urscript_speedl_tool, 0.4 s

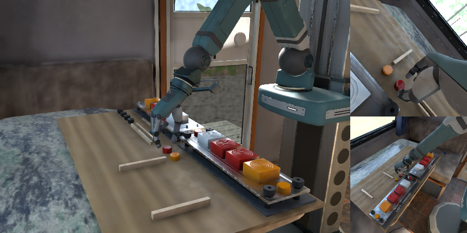R -23 321 805, 0 100 0, -80 0 -59, 20, tips 15 22 124, 15 71 125, 6 44 74. Base. Camera 681, 0 30 95, 100 0 0

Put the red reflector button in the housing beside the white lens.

speedl(in_tool([0.000, 0.000, 0.033, 0.00, 0.00, 0.00]), a=5)
rq_move(202)
set_thumb([0.000, 0.000, 0.000])
set_index([0.000, 0.000, 0.000])
set_middle([0.000, 0.000, 0.000])
set_base([0.000, 0.000, 0.000])
